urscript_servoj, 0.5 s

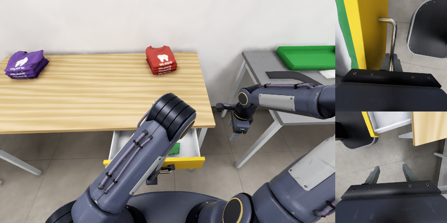R joints 27 24 20 112 -38 49 -62, 407 -298 942, 0 -1 -100, 99 -17 0, 66. L joints -51 80 -24 128 -1 -21 -46, 307 58 727, 23 0 -97, -97 0 -23, 10. Torso joints 549. Base. Head -2 52. Camera 47 -4 1556, 61 -2 -79, -4 -100 0
servoj([0.4743, 0.4118, 0.3515, 1.9540, -0.6718, 0.8622, -1.0907]) # right
rq_move(102) # right
servoj([-0.8905, 1.3898, -0.4212, 2.2254, -0.0160, -0.3700, -0.8033]) # left
rq_move(232) # left
set_torso([0.549])
set_base([0.000, 0.000, 0.0000])
set_head([-0.0363, 0.9070])

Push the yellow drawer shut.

servoj([0.4737, 0.4140, 0.3506, 1.9535, -0.6731, 0.8614, -1.0898]) # right
servoj([-0.9614, 1.4780, -0.5069, 2.1722, 0.0903, -0.5089, -0.8277]) # left
rq_move(238) # left
